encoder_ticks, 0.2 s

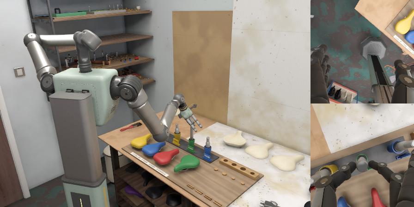R joints 14 20 0 95 27 -94 108, 580 -465 207, 25 -32 -91, -74 -67 3, 23, tips 0 -21 144, 23 94 136, 0 20 146, -23 92 137. L joints 149 44 -128 116 -79 38 -118, 451 263 537, 0 0 -100, 0 -100 0, 126, tips 0 76 145, 23 -74 147, 0 -74 147, -23 -74 147. Torso joints 871. Base. Camera -1139 -769 1059, 88 29 -36, 29 -95 -5
2207,2279,2048,3126,2359,984,3279,23,0,-21,144,23,94,136,0,20,146,-23,92,137,3741,2544,589,3373,1147,2482,710,126,0,76,145,23,-74,147,0,-74,147,-23,-74,147,871,0,0,2048

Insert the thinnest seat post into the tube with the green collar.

2207,2281,2048,3130,2359,979,3279,26,0,-22,145,23,100,132,0,20,146,-23,101,131,3741,2544,589,3373,1147,2482,710,126,0,76,145,23,-74,147,0,-74,147,-23,-74,147,871,0,0,2048
